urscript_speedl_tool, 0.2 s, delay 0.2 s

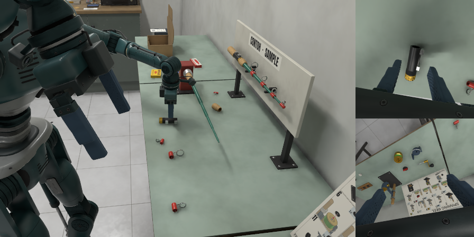R -94 237 370, 38 92 -5, 12 0 99, 110. L -17 621 1083, 0 99 13, -2 13 -99, 48. Base. Camera 1505, 1 52 85, 100 -2 0

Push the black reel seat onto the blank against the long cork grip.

speedl(in_tool([0.000, 0.000, 0.000, 0.00, 0.00, 0.00]), a=5) # right
rq_move(0) # right
speedl(in_tool([0.006, -0.001, 0.087, 0.00, -0.01, -0.08]), a=5) # left
rq_move(160) # left
set_base([0.000, 0.000, 0.00])
